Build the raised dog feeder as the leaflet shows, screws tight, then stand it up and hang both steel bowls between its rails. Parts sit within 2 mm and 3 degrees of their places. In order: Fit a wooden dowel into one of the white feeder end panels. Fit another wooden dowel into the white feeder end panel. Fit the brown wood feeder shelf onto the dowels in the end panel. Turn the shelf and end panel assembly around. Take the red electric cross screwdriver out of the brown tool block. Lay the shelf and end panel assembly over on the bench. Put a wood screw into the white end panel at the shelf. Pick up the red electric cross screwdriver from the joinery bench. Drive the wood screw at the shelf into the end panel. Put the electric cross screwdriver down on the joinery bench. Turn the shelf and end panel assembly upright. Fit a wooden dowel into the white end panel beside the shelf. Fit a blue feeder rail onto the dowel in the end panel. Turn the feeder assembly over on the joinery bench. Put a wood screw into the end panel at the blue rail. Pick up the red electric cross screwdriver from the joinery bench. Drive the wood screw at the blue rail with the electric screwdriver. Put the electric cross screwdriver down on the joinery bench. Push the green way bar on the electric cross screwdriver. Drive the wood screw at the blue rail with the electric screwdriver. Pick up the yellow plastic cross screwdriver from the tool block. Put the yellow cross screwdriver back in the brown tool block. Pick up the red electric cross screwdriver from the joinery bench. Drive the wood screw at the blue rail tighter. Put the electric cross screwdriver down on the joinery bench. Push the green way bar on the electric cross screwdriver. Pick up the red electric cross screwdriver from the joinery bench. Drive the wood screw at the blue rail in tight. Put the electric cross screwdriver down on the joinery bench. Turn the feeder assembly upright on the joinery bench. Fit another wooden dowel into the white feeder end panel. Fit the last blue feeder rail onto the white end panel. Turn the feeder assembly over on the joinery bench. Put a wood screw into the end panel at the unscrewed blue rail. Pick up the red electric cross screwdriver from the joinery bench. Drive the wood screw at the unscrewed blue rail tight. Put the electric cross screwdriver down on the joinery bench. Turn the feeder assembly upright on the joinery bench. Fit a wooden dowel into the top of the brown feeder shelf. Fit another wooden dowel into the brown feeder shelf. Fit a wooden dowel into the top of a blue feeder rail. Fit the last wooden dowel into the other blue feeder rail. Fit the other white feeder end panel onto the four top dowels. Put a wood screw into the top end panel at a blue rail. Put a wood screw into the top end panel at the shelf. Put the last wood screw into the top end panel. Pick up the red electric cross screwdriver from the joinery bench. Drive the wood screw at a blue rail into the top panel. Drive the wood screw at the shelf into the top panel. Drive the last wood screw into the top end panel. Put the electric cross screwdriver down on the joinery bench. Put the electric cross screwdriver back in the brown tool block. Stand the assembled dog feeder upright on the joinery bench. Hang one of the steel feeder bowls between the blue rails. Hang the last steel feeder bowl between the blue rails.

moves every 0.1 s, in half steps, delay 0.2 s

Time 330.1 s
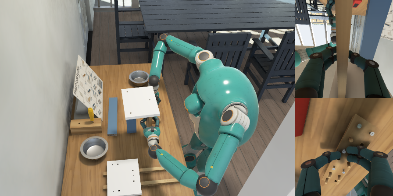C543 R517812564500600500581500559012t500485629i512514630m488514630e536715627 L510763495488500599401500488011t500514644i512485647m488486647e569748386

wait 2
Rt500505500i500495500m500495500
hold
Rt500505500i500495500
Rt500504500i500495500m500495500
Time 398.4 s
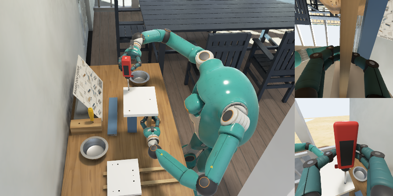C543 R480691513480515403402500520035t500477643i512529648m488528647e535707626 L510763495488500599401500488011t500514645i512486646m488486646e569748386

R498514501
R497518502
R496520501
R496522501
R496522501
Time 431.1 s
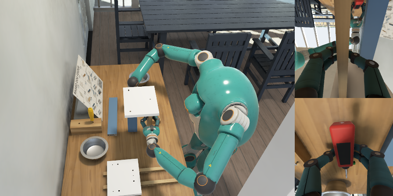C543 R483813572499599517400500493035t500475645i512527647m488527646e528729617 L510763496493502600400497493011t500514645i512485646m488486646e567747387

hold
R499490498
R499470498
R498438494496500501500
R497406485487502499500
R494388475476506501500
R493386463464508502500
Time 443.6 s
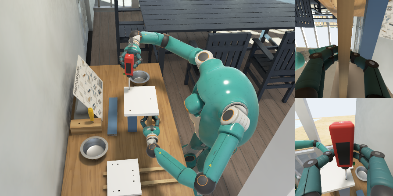C543 R482690518490515402400500510035t500474645i512526646m488526646e534715624 L511763496493502600400497493011t500515645i512486646m488487646e567747387

R499528496t500540478i500470488m500471489
R498528497
hold
hold
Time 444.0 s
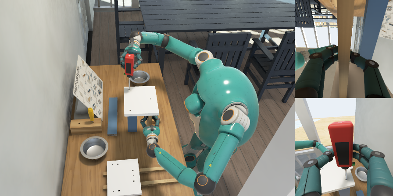C543 R482690518490514402401500510035t500474645i512526646m488526645e534715625 L511763496493502600400497493011t500515645i512486646m488487646e567747387

hold
R498530497
R498532497
hold
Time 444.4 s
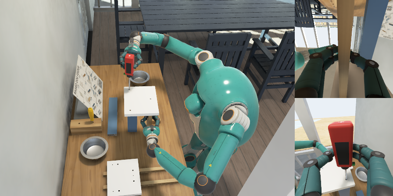C543 R482690518490514402401500510035t500473645i512525645m488526645e534715625 L511763496493502600400497493011t500515645i512486646m488487646e567747387

hold
hold
R498534497
R498536497
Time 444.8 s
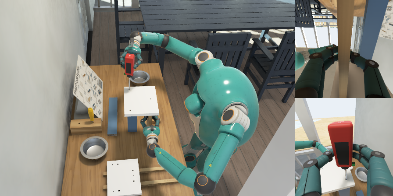C543 R482690518490514402401500510035t500473645i512525645m488525645e534715625 L511763496493502600400497493011t500515645i512486646m488487646e567747387

hold
hold
hold
hold
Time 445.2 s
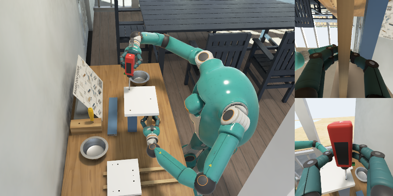C543 R482690518489514401401500511035t500473646i512525645m488525644e534716625 L511763496493502600400497493011t500515645i512486646m488487646e567747387

hold
hold
hold
hold
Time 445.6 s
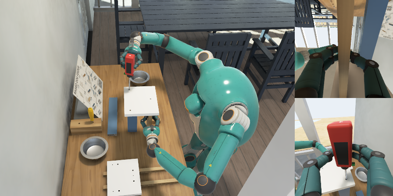C543 R482690518489514402401500511035t500472646i512524645m488525644e534716625 L511763496493502600400497493011t500515645i512486646m488487646e567747387

R496530495
R496522495
R496510495
R498496497
R499480498
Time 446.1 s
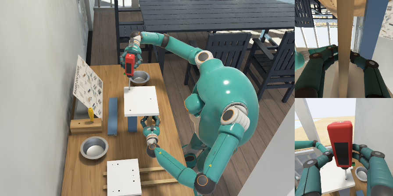C543 R482690518490515402401500510035t500473645i512525645m488525644e534715625 L511763496493502600400497493011t500515645i512486646m488487646e567747387

R499466498e494476492
R500462500t500539480i500469488m500469489
R500472500
R498486501
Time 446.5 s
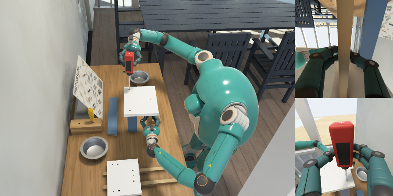C543 R482685518492517402400501508035t500474645i512526646m488526646e532712623 L510763496493503600400497493011t500514645i512486646m488487646e567747386

R497496500
R499500498 Lt500465478i500532481
hold
hold
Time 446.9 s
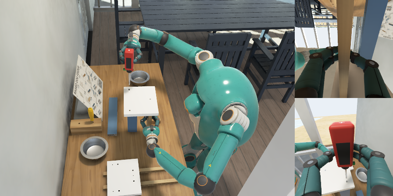C543 R482682518492517402400501508035t500474645i512526646m488526646e532709622 L510763496493503600400497493011t500514645i512486646m488487646e567747387

hold
hold
Rm500468487
hold
R498504501
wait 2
R499502498
